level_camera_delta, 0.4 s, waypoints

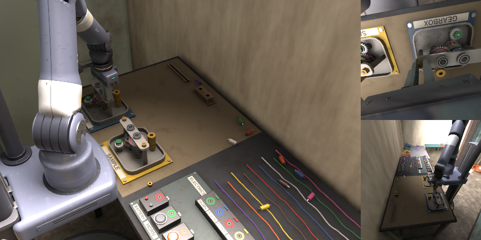R -254 820 1051, 1 100 0, -65 0 76, 13. Base. Camera 939, 1 67 75, 100 -1 0

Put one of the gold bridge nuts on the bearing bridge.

R499501499500599500487 B500500500
